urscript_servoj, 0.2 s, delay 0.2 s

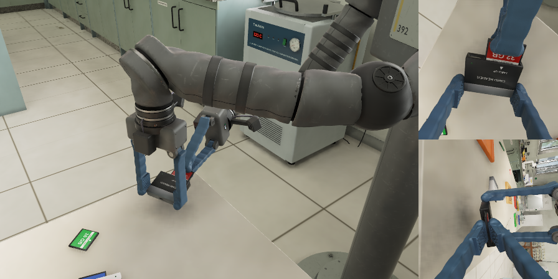R joints 25 6 -31 91 -148 45 -126, 654 87 62, 63 73 -27, 18 20 96, 2. L joints 74 7 -56 41 94 -119 116, 709 138 52, 2 1 -100, -75 66 0, 68. Camera 726 647 492, -18 -82 -54, -98 22 -1
servoj([0.4447, 0.1056, -0.5476, 1.5872, -2.5807, 0.7787, -2.1958]) # right
rq_move(252) # right
servoj([1.2846, 0.1245, -0.9803, 0.7167, 1.6468, -2.0744, 2.0217]) # left
rq_move(115) # left

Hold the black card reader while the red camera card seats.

servoj([0.4672, 0.0805, -0.5558, 1.5331, -2.5708, 0.7549, -2.2057]) # right
rq_move(255) # right
servoj([1.2880, 0.1217, -0.9765, 0.7053, 1.6515, -2.0758, 2.0158]) # left
rq_move(135) # left
